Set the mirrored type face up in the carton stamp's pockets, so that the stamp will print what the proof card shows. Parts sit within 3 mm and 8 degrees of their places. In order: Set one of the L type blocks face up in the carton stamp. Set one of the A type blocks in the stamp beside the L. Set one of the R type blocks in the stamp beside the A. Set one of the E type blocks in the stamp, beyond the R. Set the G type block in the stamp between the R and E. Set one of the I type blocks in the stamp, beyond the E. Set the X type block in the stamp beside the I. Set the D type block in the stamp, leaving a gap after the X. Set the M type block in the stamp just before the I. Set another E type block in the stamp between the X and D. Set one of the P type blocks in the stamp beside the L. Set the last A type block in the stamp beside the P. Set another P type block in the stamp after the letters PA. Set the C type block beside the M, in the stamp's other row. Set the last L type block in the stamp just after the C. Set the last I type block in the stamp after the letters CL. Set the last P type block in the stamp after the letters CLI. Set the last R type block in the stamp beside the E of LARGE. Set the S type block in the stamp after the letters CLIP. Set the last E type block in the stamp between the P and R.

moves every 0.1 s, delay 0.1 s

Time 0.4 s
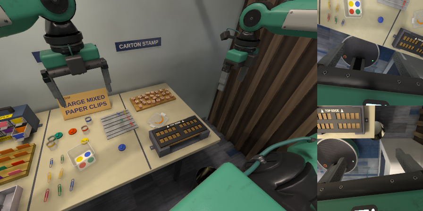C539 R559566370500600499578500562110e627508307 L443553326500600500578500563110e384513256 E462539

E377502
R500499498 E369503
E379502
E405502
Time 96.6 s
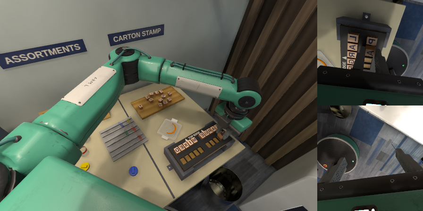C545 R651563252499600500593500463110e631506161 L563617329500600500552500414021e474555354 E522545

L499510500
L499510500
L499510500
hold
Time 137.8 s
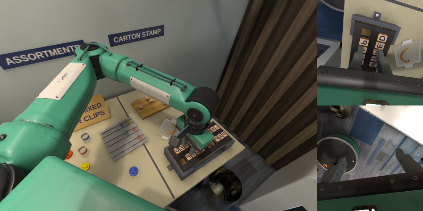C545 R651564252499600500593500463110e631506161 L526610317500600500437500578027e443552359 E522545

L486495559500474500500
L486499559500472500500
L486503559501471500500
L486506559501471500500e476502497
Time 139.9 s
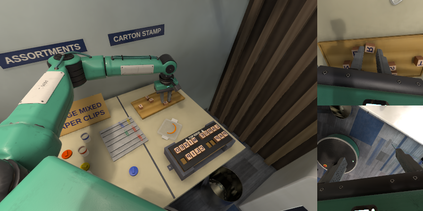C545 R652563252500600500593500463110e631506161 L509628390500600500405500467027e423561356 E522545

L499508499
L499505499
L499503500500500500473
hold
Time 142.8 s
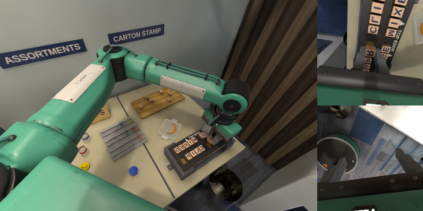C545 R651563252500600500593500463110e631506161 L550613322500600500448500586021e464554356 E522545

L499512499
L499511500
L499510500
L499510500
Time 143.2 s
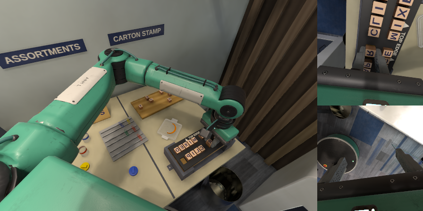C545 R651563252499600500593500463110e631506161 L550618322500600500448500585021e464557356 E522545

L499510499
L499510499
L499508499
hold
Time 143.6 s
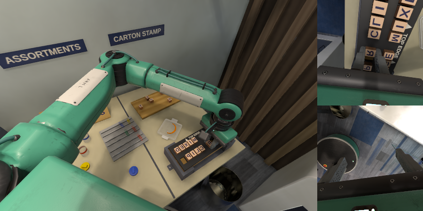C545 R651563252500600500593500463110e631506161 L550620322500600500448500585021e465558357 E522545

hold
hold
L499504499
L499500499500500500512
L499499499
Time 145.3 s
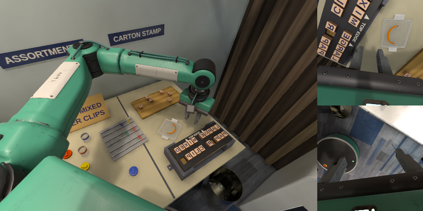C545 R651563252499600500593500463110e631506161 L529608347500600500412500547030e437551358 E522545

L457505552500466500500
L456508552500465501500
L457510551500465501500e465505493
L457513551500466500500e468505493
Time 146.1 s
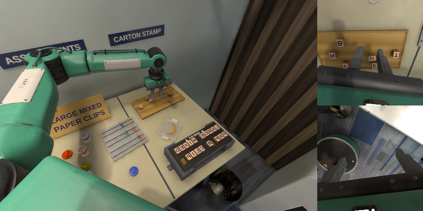C545 R652563252499600500593500463110e631506161 L493620389500600500412500452030e409556352 E522545

L483522520500486500500
L492514508501494500500
L498504502501498500500
hold
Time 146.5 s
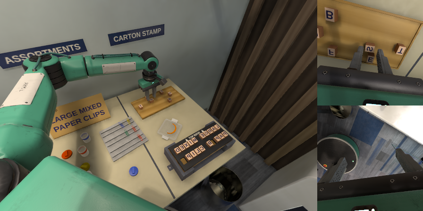C545 R652563252500600500593500463110e631506161 L489626395500600500420500440030e407559351 E522545

hold
L499505500
L499510500500500501500
L500511499
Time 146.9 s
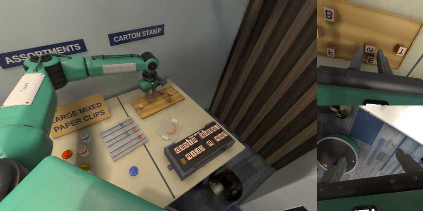C545 R652563252500600500593500463110e631506161 L489628395500600500420500440030e408560351 E522545

L500508499
L499505499
L499502500500500500470
hold
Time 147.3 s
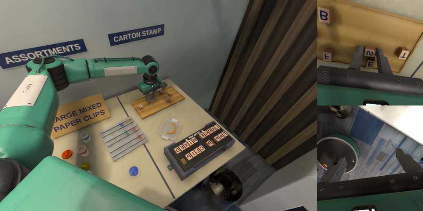C545 R652563252500600500593500463110e631506161 L489631395499600500420499440021e408561351 E522545

L500500499
hold
L500498499
L499489499
L500477498
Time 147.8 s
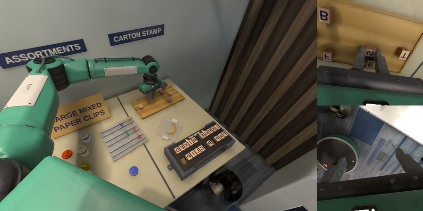C545 R652563252500600500593500463110e631506161 L489630395499600500420499440021e408561351 E522545

L503468488500496500500e496485499
L509466475500490500500e496483499
L515471459500482500500
L519477446500475500500
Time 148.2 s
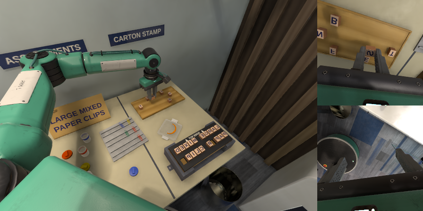C545 R652563252500600500593500463110e631506161 L493617385499600500429500429021e407555351 E522545

L521482439499471500500
L522486437499470499500e511495504
Re501497502 L522490437499469500500e515494505
L523492436499469500500e520494507
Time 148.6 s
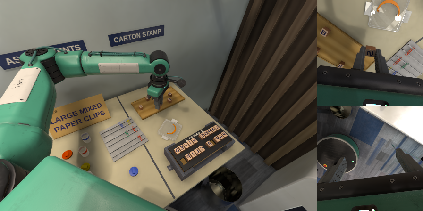C545 R652564252500600500593500463110e631506161 L503612359500600500466500406021e410553352 E522545

L523495436499469500500
L523495436499469500500
L523496436499469500500
L522499436499469499500
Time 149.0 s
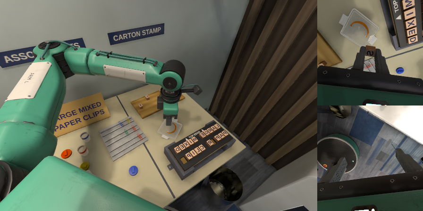C545 R652562252500600500593500463110e631505161 L513608333499600500510500401021e424550356 E522545

L522502438499470499500
L521504440499472500500
L516507452499480500500
L511508467499487500500
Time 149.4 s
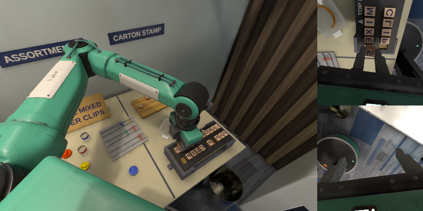C545 R652562252499600500593500463110e630505161 L522610309499600500546500411021e443551359 E522545

L505505483
L501502494500498499500
hold
hold
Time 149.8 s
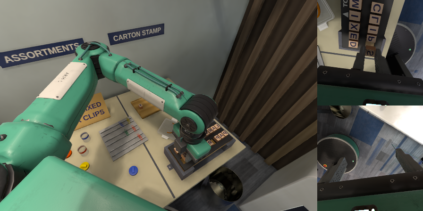C545 R651562252500600500593500463110e631505161 L523611305500600500551499414021e447552358 E522545

Re502496501 L499505500500499500500
L499510500
L499512500
L499511499
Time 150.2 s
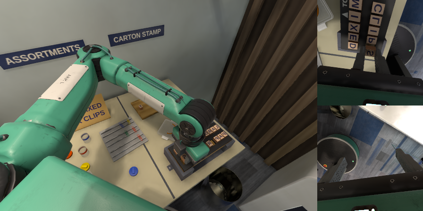C545 R651564252499600500593500463110e631506161 L523616305500600499552499415021e447555359 E522545

L499510499
L499510500
L499510500
L499510499
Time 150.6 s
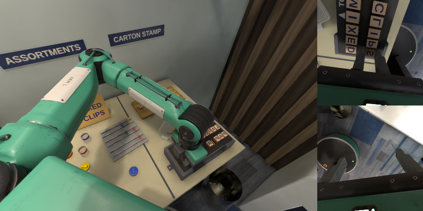C545 R651563252500600500593500463110e631506161 L523620305500600500552500415021e448558359 E522545

L499508499
hold
hold
hold
L499504499
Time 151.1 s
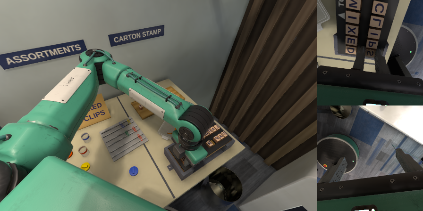C545 R652564252500600500593500463110e631506162 L523620306500600500552500415021e448558359 E522545

L499500499500500500512
L499499499
hold
hold
L499497500
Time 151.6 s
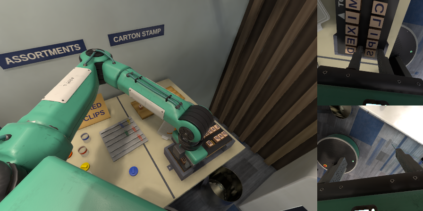C545 R651563252499600500593500463110e631506161 L523620305500600500552500415033e448558358 E522545

L499489500
L498480502
L494476511
L489477524500499500497
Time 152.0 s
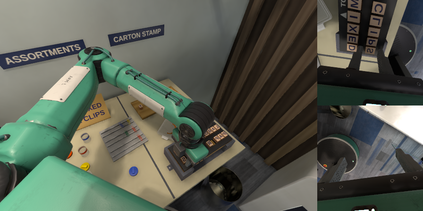C545 R651563252499600500593500463110e631506161 L523615306500600500552500415033e445554359 E522545

L483482540
L478488553
L475495558e451495493
L475499558
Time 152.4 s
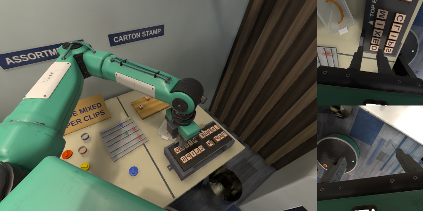C545 R651563252499600500593500463110e631506161 L515608324500600499553499415030e426551357 E522545

L475501559501499500500
L475503559
L475505559
L475507558501499500500
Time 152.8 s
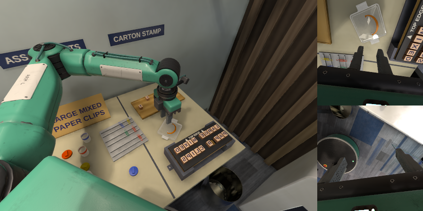C545 R652563252499600500593500463110e631506161 L505609349500600499553499416030e411552353 E522545

L475509558e481503493
L475510558e488501495
L475512558501499500500
L476515557
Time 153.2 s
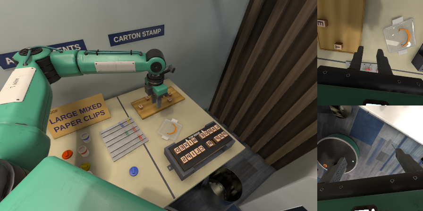C545 R652563252500600500593500463110e631506161 L494613374500600499554499416030e404554350 E522545

L477519555
L479522550501499501500
L485523536
L491521522
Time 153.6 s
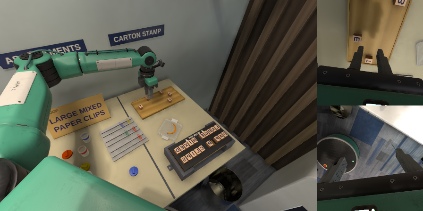C545 R652563252500600500593500463110e631506161 L484622396499600499555500417030e405558350 E522545

L497513509
hold
hold
L500499499
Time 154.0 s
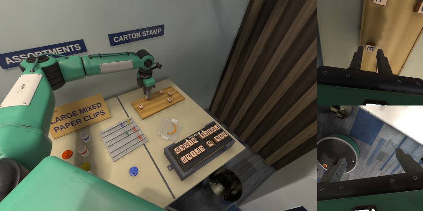C545 R652563252500600500593500463110e631506161 L483626400499600500556500417030e406560350 E522545

L500500499
L500505500500499499500
L500509500
L499510499e501502500
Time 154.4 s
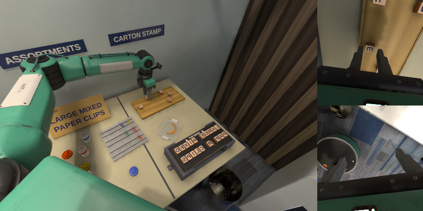C545 R652563252500600500593500463110e631506161 L483628400500600500556500417030e406561350 E522545

L499508499
L500505499
L500504499500500500470
hold
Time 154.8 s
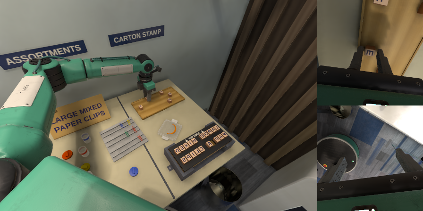C545 R652564252500600500593500463110e631506161 L483632400500600500556500417030e406562350 E522545

hold
hold
L499497500
L499488500
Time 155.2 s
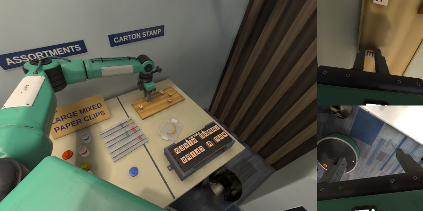C545 R652564252500600500593500463110e631506161 L483632400500600500556500417021e406562350 E522545

L500477498
L507470491
L516468481
L528472469500501500500e511488505
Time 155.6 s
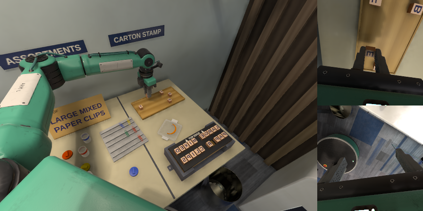C545 R652564252500600500593500463110e631506161 L487621396500600500556500417021e406558351 E522545

L536477460e516489507
L540483455499501500500e522493508
L541487454e524495508
L542490453e530496509
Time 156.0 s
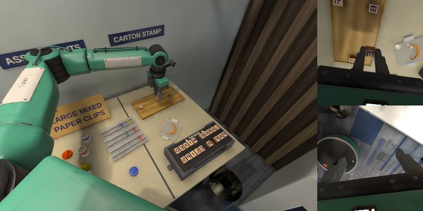C545 R652564252500600500593500463110e631506161 L503613379500600500555500417021e414554354 E522545

L542491453500501499500e534497509
L542493452e537497508
L542495452500501500500e539496507
Re501503502 L542496452499501500500
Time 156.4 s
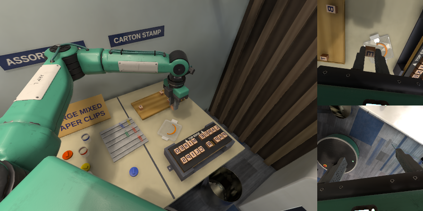C545 R652563252500600500593500463110e631506161 L522610359500600500554500416021e429551357 E522545

L541496454499502500500
L542497453
L541502453
L541501454500501499500
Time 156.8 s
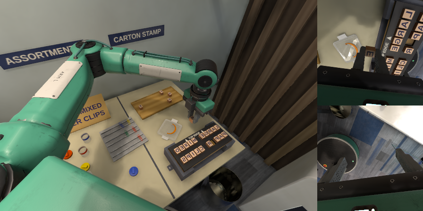C545 R651564252500600500593500463110e631506161 L540610339500600500553500415021e450551358 E522545

L538503457
L530506466
L520508477
L509505488
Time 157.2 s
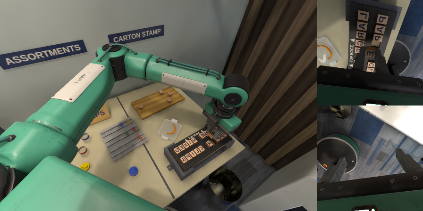C545 R651564252499600500593500463110e630506161 L553612325500600500552500415021e466553356 E522545

L502501496
hold
hold
L499505500
L499510500
